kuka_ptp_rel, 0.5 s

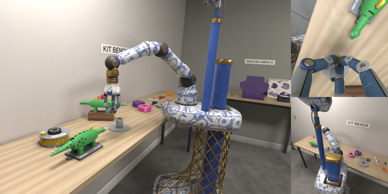R joints -48 49 -1 64 2 68 63, 450 438 157, -2 0 -100, 96 -28 -2, 0, tips 0 -13 145, 4 3 146, -5 3 145. Torso joints 589. Base. Camera 98 1326 434, 19 -96 -20, -98 -21 6

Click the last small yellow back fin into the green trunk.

PTP_REL {A1 0.10, A2 -0.14, A3 0.01, A4 0.23, A5 0.03, A6 -0.13, A7 -0.11}
GRIP(42.8)
SET_base({forward 29.0, left 116.9, turn_left 0.00})
